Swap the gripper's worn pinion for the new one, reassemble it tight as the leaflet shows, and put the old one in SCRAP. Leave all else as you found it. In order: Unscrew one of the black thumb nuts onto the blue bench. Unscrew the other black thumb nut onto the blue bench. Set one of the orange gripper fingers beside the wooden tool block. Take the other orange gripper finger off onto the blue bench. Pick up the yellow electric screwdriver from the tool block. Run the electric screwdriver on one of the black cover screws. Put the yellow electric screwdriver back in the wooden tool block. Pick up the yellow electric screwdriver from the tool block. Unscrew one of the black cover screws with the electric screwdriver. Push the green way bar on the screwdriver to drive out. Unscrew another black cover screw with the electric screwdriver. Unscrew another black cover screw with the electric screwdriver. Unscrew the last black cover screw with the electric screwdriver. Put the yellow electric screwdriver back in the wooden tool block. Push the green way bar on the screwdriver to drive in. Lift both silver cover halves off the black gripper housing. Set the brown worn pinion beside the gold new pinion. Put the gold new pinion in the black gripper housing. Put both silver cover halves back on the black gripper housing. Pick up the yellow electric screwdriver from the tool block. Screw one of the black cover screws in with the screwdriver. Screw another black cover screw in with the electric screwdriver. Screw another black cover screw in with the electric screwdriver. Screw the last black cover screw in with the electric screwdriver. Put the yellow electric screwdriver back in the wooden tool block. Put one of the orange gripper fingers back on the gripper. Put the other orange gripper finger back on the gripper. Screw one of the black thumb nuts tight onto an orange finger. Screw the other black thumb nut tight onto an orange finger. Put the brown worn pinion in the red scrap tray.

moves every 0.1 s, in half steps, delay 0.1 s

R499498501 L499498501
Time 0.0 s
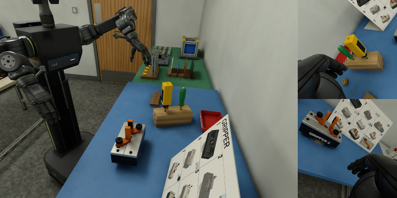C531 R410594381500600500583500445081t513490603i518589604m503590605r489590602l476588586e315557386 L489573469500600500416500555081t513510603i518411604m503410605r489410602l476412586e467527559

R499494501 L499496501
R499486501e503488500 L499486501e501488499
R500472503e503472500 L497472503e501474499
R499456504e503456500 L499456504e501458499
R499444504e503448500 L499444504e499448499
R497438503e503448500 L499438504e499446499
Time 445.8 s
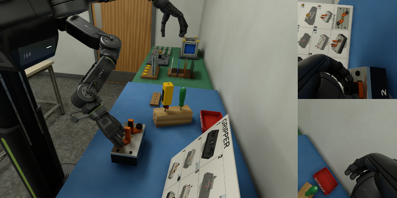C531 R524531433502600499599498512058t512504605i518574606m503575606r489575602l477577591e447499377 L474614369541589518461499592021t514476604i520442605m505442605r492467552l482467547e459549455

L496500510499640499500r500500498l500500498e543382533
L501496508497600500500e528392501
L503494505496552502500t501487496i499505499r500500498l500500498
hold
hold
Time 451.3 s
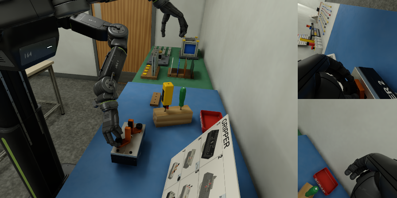C531 R524531433502600499599499512058t512504605i518574606m503575606r489575602l477577591e447499377 L474614369545589491522499598021t514476604i520442605m505442605r492466551l483466546e464539461

L498496490499372501500t500501500i500498500m500499500
L501494490497366497500e436598424
L499494492498380496500e431580415
L495498490501396499500i500501500e464484390
L497498495501418499500t499501500i500505500m500504500r500500503l500500503e490414387
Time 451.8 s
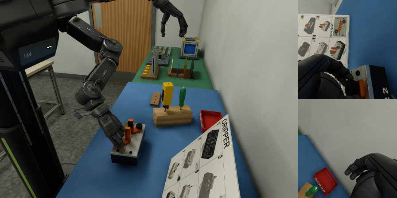C531 R524530433502600499599499512058t512504605i518574606m503575606r489575602l477577591e447499377 L475614369538590524447500585025t514478604i520440605m505440605r492467552l482467547e454557452

L504494498501450496500m500501500
L503494503501500496500t499498500i499500500e509470490
L496496507500560500500t500491498i499501499m500503498r500499499l500500499e524524569
L495498512500608500500t500491498r500500497l501500498e537532618
L498498514499634499500t500491498i500503499m500504499
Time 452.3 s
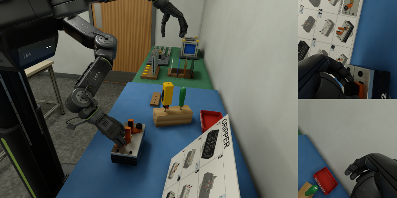C531 R524531432502600499599498512058t512504605i518574606m503575606r489575602l477577591e447499377 L474614368532589532429499571023t513477604i520442605m505442605r492466555l482467550e455548442

L499498513499642499500t499491498i500504499m500505499r500500498l501500498
L498500511500646500500t499490497m500506498r500500498l500500498e546404562
L502498510497622500500t498490497i499505499m500507498r500500498l500500498e536380516
L505494507496576502500t499489497i499505499r500500498l500500498e521406495
Lt500488497r500500498e508450491
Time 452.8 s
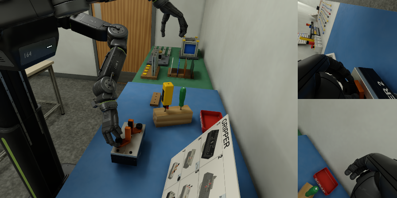C531 R524531433502600499599499512058t512504605i518574606m503575606r489575602l477577591e447499377 L474614369545589490524499597020t514476604i520444605m505442605r492466551l483467546e464538460

Lr500500498l500499498
Lt499489497r499499498
hold
L497500497501480499500t499494498i500503499m500504498e495534509
L495500493501434499500t500499500i500501500m500501500r501501501l500501501e481590515
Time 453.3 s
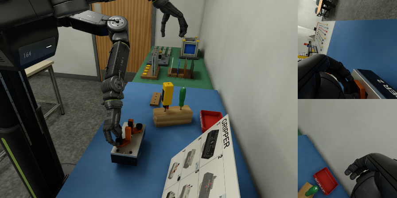C531 R524531433502600499599499512058t512504605i518574606m503575606r489575602l477577591e447499377 L474614369542589484536500593020t515475604i520443605m505441605r491466548l482466544e465534460

L498498490499390499500t500501500i500499500m500499500e464620495
L501496490497364497500t501501500i500498500m500498500e451614456
L502494489496362496500t501501500i500498500e435606429
L501494490498378496500e429588418
L492498491500394500500m500501500e461496393
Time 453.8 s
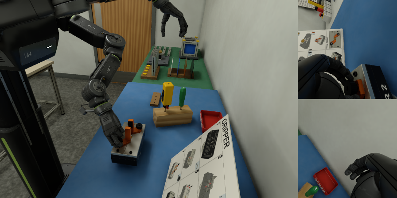C531 R524531433502600499599499512058t512504605i518574606m503575606r489575602l477577591e447499377 L475614369542590516465500594025t514478604i520441605m505440605r493467549l482467545e458553455

L496498496501416499500t498500500i500503500m500504500r499499506l500500505e489418386
L501496499501448496500i500504500m500505500
L504494504501494496500m500499500e509464481
L498498506501556499500t500495499i499500500m500501499e522518562
L496498510500604500500t501488497i499502499m500503498r500500498l500499498e534534613
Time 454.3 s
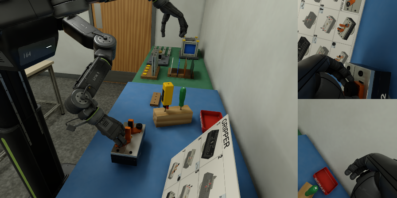C531 R524531432502600499599499512058t512504605i518574606m503575606r489575602l477577591e447499377 L474614368529589534424500565024t513479605i520443605m505441605r492466555l482467550e455548441

L497498513500632500500t501484496i499504499m500507498l501500498
L498498514499642499500t500487496i499505498l501499498
L499500513499646499500i499506498m500507498r500500498l501499498e548410567
L501498508497608500500t499493498i500504499m500504499r500500499l500500499e534412531
L501496501497518500500t500499500i500501500m500501500r500500501l500501501
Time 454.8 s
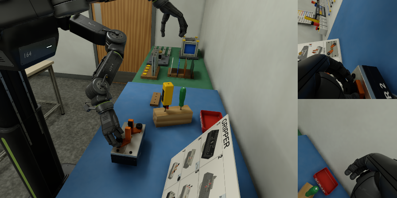C531 R524531433502600499599498512058t512504605i518574606m503575606r489575602l477577591e447499377 L474614369546589500503499600020t515475604i519443604m505442605r492466552l482466547e462544460

L500496494499430501500t500501500i500499500m500499500e475568492
L499496492499378501500t500501500i500498500m500498500r500500501l500500501
L501494490497366497500e439598427
L501496490497376497500e430588416
L494500489500392500500t500499500m500501500e458506393
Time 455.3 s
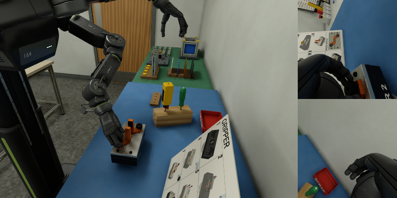C531 R524531433502600499599499512058t512504605i518574606m503575606r489575602l477577591e447499377 L475614369541589519458500591025t515478604i520441605m505440605r492466553l482467548e455557452

L497500495501412499500t498501500i500502500m500504500r500500502l500500502e487420382
L501494499501444496500i500503500m500505500
L504494504501488496500m500499500r500500502
L498496506500550500500t499499500i500499501m500500499e520516555
L496498510500600500500t500493499i499500500m500503499r500500499l500500499e532536611
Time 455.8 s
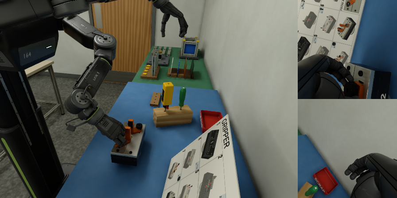C531 R524531432502600499599499512058t512504605i518574606m503575606r489575602l477577591e447499377 L474614368528589535422500562025t513479604i520443605m505442605r492466555l482467550e454547438

L497498513500630500500t500488497i499503499m500506498r500500497l500500498e540516629
L498498514500642497500t501486496i499506498m500507498l501500498e545468612
L499500513499646499500t500488497r500500498l501499498e548414572
L499498510497616500500t499492498i500504499m500505498l500500499e537406533
L500496503497528500500t499499500i500501500m500501500r500500501l500500501e508486518
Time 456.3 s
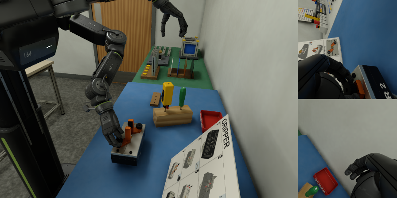C531 R524531433502600499599498512058t512504605i518574606m503575606r489575602l477577591e447499377 L474614369546589501500498600021t514476604i519443604m506442605r492466553l482467548e462544459

L500496494497438500500t500501500i500499500m500499500
L501496490499380501500t500501500i500498500m500499500l500500501e456598459
L502494489497364500500e439600430
L501494490497376497500e430588416
L494498489500392497500e453518399
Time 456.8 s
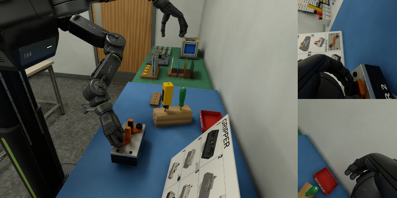C531 R524531433502600499599499512058t512504605i518574606m503575606r489575602l477577591e447499377 L475614369542590514469499595025t514478604i520441605m506441605r492466553l482467549e458552456

L494500495501410499500t499501500i500501500m500503500r500500502l500500502e484428382
L501496499501440496500i500503500m500504500e502412411
L506494502501482496500m499500500
L499496507501544499500i500503501e520510550
L496498510500596500500t500495499i500499500m500502499l500500499e530538607
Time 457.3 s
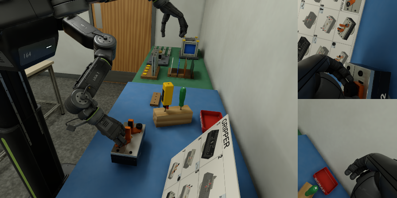C531 R524531432502600499599499512058t512504605i518574606m503575606r489575602l477577591e447499377 L474614368528589535421500562025t513480604i520443605m506442605r492466555l482467550e453547438

L497498513500628500500t500489497i500502499m500506498r500500498l500500498e540520632
L498498514499632499500t501485496i499505498m500508498l501500498e544478614
L499496510499608499500t500487497r500500497l501500498
L499496507499580499500m500508498l501500498
L500498503499558499500t498490497r500500498
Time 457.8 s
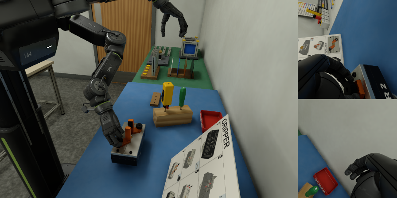C531 R524531433502600499599499512058t512504605i518574606m503575606r489575602l477577591e447499377 L474614369545589505490499600021t515476603i520443605m505442605r492466553l482467548e461547459

L500498503499552501500t498489497r500500498l500500498
L500498503499550501500r500500498
L500498503500534500500t499492498i500504499m500505498
L497500497500478500500t500498500i500501500m500502500r500500501l500500501e492528501
L497498492500418500500t500501500i500499500m500499500
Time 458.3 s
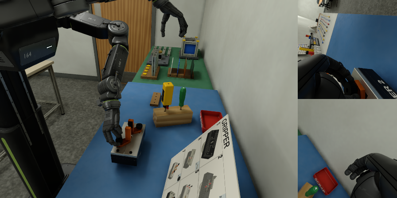C531 R524531433502600499599499512058t512504605i518574606m503575606r489575602l477577591e447499377 L474614369544589487529500596021t515476604i520443605m505443605r492466550l482467546e465537461

L498498490500374500500t500501500i500498500m500499500e454608464
L501494490497362497500e439604433
L501494490498372496500e430592419
L495498490499390499500e452528404
L495500493501408499500t498501501i500501501m500503500r500500504l500501503e483434383
